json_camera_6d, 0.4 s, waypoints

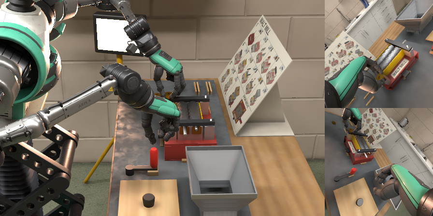R -9 71 1218, 0 87 49, 80 -29 52, 18, tips 15 31 124, 23 63 125, 6 64 125, -10 40 66, -21 39 60. L 18 -44 1540, -1 88 47, -96 -14 25, 15, tips 17 -31 124, 23 -60 124, 5 -62 124, -10 -40 58, -21 -40 53. Base. Camera 858, 0 -87 -49
{"right": {"position": [-0.009, 0.071, 1.218], "rotation": [-0.596, -0.395, 0.700, 0.803, -0.288, 0.522], "gripper": 0.018, "thumb": [0.015, 0.031, 0.124], "index": [0.023, 0.063, 0.125], "middle": [0.006, 0.064, 0.125], "ring": [-0.010, 0.040, 0.066], "little": [-0.021, 0.039, 0.060]}, "left": {"position": [0.018, -0.044, 1.540], "rotation": [-0.292, 0.444, -0.847, -0.956, -0.143, 0.254], "gripper": 0.015, "thumb": [0.017, -0.031, 0.124], "index": [0.023, -0.060, 0.124], "middle": [0.005, -0.062, 0.124], "ring": [-0.010, -0.040, 0.058], "little": [-0.021, -0.040, 0.053]}, "base": [0.000, 0.000, 0.000]}

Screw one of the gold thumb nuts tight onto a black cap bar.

{"right": {"position": [-0.009, 0.071, 1.218], "rotation": [-0.596, -0.395, 0.700, 0.803, -0.287, 0.522], "gripper": 0.018, "thumb": [0.015, 0.031, 0.124], "index": [0.023, 0.063, 0.125], "middle": [0.006, 0.064, 0.125], "ring": [-0.010, 0.040, 0.066], "little": [-0.022, 0.039, 0.060]}, "left": {"position": [0.020, -0.045, 1.540], "rotation": [-0.539, 0.391, -0.746, -0.842, -0.258, 0.473], "gripper": 0.000, "thumb": [0.016, -0.053, 0.116], "index": [0.022, -0.052, 0.121], "middle": [0.006, -0.053, 0.120], "ring": [-0.010, -0.041, 0.056], "little": [-0.021, -0.041, 0.052]}, "base": [0.000, 0.000, 0.000]}
